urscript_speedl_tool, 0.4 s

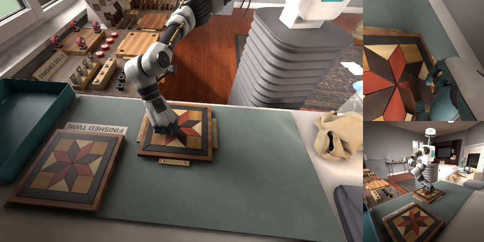R -42 489 359, 0 100 0, 59 -1 -81, 18, tips 17 24 107, 17 69 108, 6 45 63, -10 43 56, -22 42 51. Base. Camera 538, 1 77 64, 100 -1 0

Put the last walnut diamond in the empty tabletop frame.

speedl(in_tool([0.003, -0.019, 0.007, 0.01, 0.00, -0.05]), a=5)
rq_move(248)
set_thumb([0.000, 0.000, 0.000])
set_index([0.000, 0.000, 0.000])
set_middle([0.000, 0.000, 0.000])
set_ring([0.000, 0.000, 0.000])
set_little([0.000, 0.000, 0.000])
set_base([0.000, 0.000, 0.000])
